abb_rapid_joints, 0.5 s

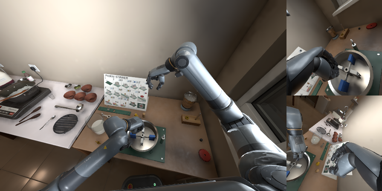R joints 40 43 -18 120 75 -91 -6, 529 -99 404, 0 0 -100, 43 90 0, 19, tips 17 29 124, 25 65 125, 6 65 125, -13 40 67. L joints 1 31 -48 133 16 -68 9, 388 7 179, 4 -4 -100, -63 77 -6, 13, tips 16 -33 123, 25 -61 125, 6 -63 124, -14 -42 56. Torso joints 756. Base. Head -4 46. Camera 131 -6 752, 69 -5 -72, -7 -100 0
T_ROB_R: MoveAbsJ [39.6,42.8,-18.0,119.8,74.5,-90.8,-5.8], vmax, fine, tool0;
T_ROB_R: g_MoveTo 19.2;
T_ROB_R: Set_thumb [16.8,29.1,123.8];
T_ROB_R: Set_index [25.1,64.8,124.5];
T_ROB_R: Set_middle [5.6,64.7,124.9];
T_ROB_R: Set_ring [-13.1,40.3,66.9];
T_ROB_L: MoveAbsJ [1.3,31.4,-47.5,132.8,16.4,-68.2,9.1], vmax, fine, tool0;
T_ROB_L: g_MoveTo 12.9;
T_ROB_L: Set_thumb [16.5,-32.9,123.3];
T_ROB_L: Set_index [24.8,-61.4,124.9];
T_ROB_L: Set_middle [5.6,-63.2,124.1];
T_ROB_L: Set_ring [-13.5,-42.2,56.3];
Set_torso [756.2];
Set_base [0.0,0.0,0.0];
Set_head [-4.1,46.0];

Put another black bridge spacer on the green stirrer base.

T_ROB_R: Set_thumb [16.3,28.7,123.1];
T_ROB_R: Set_index [25.0,65.1,125.0];
T_ROB_R: Set_middle [5.6,64.8,124.8];
T_ROB_R: Set_ring [-13.2,40.2,66.6];
T_ROB_L: MoveAbsJ [11.2,13.4,-60.9,121.3,3.6,-75.6,19.8], vmax, fine, tool0;
T_ROB_L: g_MoveTo 0.5;
T_ROB_L: Set_thumb [18.3,-42.5,120.6];
T_ROB_L: Set_index [24.8,-55.2,123.0];
T_ROB_L: Set_middle [5.6,-58.2,122.2];
T_ROB_L: Set_ring [-13.4,-42.3,56.2];
Set_base [0.1,0.0,0.0];
